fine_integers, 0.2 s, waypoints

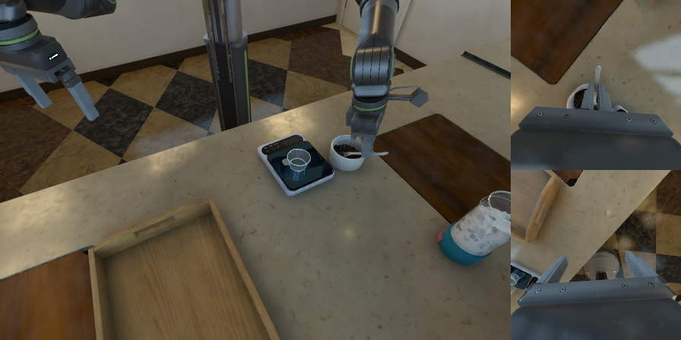R 599 14 232, 0 0 -100, 0 -100 0, 110. L 357 590 63, 5 24 -97, 99 -15 1, 7. Camera 856 505 528, -59 -25 -77, -35 94 -3
59912,1426,23194,31401,-30,-44,11000,35694,59028,6323,-22583,-19363,-2866,660

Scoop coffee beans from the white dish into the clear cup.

59909,1404,23217,31412,-30,-21,11000,35715,59091,6301,-23146,-19845,-1675,15
